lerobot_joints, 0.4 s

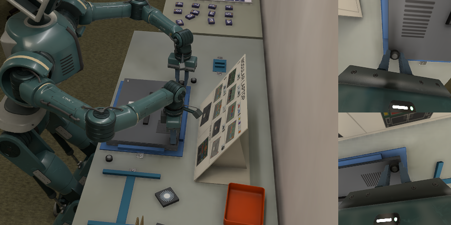R joints 86 31 -93 85 -93 84 -130, 518 -141 50, 1 0 -100, 7 -100 0, 24. L joints 78 40 -81 89 -99 91 129, 511 202 50, 0 0 -100, -99 15 0, 24. Torso joints 336. Base. Camera 640 -1397 1220, -9 76 -64, 99 13 2
{"right_j1.pos": 86.5, "right_j2.pos": 31.0, "right_j3.pos": -93.4, "right_j4.pos": 85.1, "right_j5.pos": -92.9, "right_j6.pos": 84.2, "right_j7.pos": -129.9, "right_grip.pos": 22, "left_j1.pos": 78.1, "left_j2.pos": 39.8, "left_j3.pos": -81.3, "left_j4.pos": 88.7, "left_j5.pos": -99.3, "left_j6.pos": 90.9, "left_j7.pos": 129.4, "left_grip.pos": 22, "t1.pos": 336.4, "forward.pos": 0.0, "left.pos": 0.0, "turn_left.pos": 0.0}

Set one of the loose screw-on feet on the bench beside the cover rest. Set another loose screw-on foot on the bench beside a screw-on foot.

{"right_j1.pos": 86.6, "right_j2.pos": 31.1, "right_j3.pos": -93.3, "right_j4.pos": 85.2, "right_j5.pos": -92.5, "right_j6.pos": 84.3, "right_j7.pos": -167.2, "right_grip.pos": 19, "left_j1.pos": 76.7, "left_j2.pos": 39.7, "left_j3.pos": -79.0, "left_j4.pos": 89.0, "left_j5.pos": -100.4, "left_j6.pos": 92.0, "left_j7.pos": 166.5, "left_grip.pos": 19, "t1.pos": 336.3, "forward.pos": 0.0, "left.pos": 0.0, "turn_left.pos": 0.0}
